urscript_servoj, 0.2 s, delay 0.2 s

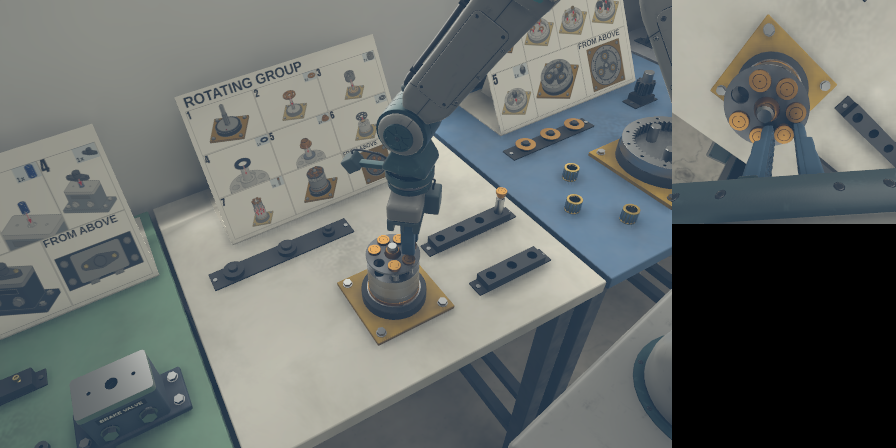R joints 7 30 19 120 -17 33 -12, 484 68 129, -1 0 -100, 60 -80 0, 20. Torso joints 586. Camera 51 473 746, 61 -38 -69, -60 -79 -10
servoj([0.1141, 0.5223, 0.3288, 2.0923, -0.3021, 0.5771, -0.2113])
rq_move(209)
set_torso([0.586])

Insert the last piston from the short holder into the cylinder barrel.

rq_move(172)
